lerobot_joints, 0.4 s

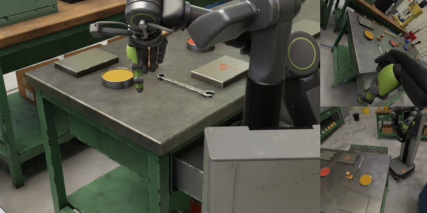R joints 153 -13 108 66 109 110 -94, 247 222 1094, 0 0 -100, 100 0 0, 78, tips 16 -2 113, 22 100 110, 6 84 113, -12 90 112, -29 93 93. Torso joints 578. Camera -653 188 1505, 88 -1 -48, -2 -100 -1
{"j1.pos": 152.8, "j2.pos": -13.2, "j3.pos": 107.8, "j4.pos": 65.7, "j5.pos": 109.3, "j6.pos": 109.8, "j7.pos": -93.8, "grip.pos": 93, "thumb_x.pos": 16.1, "thumb_y.pos": -1.9, "thumb_z.pos": 113.3, "index_x.pos": 22.4, "index_y.pos": 100.1, "index_z.pos": 109.6, "middle_x.pos": 5.8, "middle_y.pos": 83.5, "middle_z.pos": 112.8, "ring_x.pos": -12.4, "ring_y.pos": 90.3, "ring_z.pos": 112.5, "little_x.pos": -29.1, "little_y.pos": 92.7, "little_z.pos": 93.3, "t1.pos": 577.5}

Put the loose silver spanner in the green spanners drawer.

{"j1.pos": 152.8, "j2.pos": -13.2, "j3.pos": 107.8, "j4.pos": 65.7, "j5.pos": 109.3, "j6.pos": 109.8, "j7.pos": -93.8, "grip.pos": 73, "thumb_x.pos": 16.1, "thumb_y.pos": -2.0, "thumb_z.pos": 113.3, "index_x.pos": 16.8, "index_y.pos": 100.6, "index_z.pos": 109.1, "middle_x.pos": 6.4, "middle_y.pos": 49.7, "middle_z.pos": 73.6, "ring_x.pos": -12.2, "ring_y.pos": 45.9, "ring_z.pos": 64.9, "little_x.pos": -25.7, "little_y.pos": 43.6, "little_z.pos": 59.5, "t1.pos": 577.5}
